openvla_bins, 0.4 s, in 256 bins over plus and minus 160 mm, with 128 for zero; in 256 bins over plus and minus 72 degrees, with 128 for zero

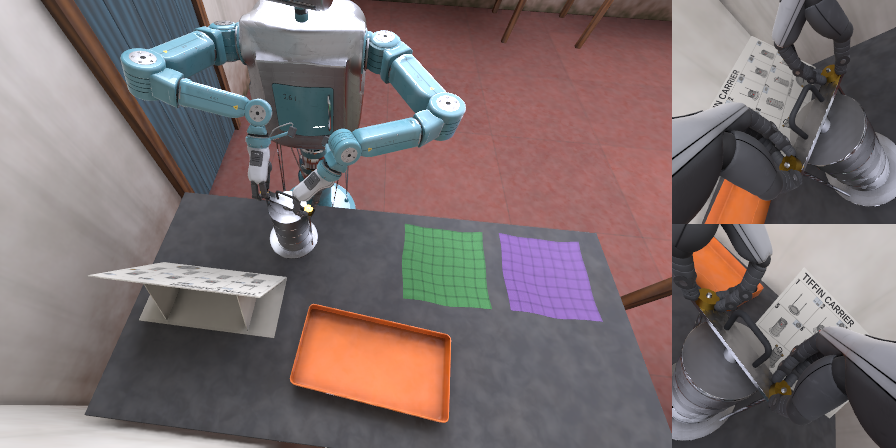R -207 -100 912, -1 52 86, -18 84 -51, 15, tips 11 33 123, 21 60 124, 4 66 125. L -79 -49 883, -2 51 86, 84 -45 29, 16, tips 14 -31 124, 22 -62 125, 4 -63 125. Base. Camera 965, 2 -51 -86

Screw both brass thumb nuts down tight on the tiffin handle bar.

130 124 121 128 127 127 52 123 112 133 129 138 131 128 138 131 128 124 121 127 127 126 54 127 143 132 129 118 131 127 121 129 128 128 128
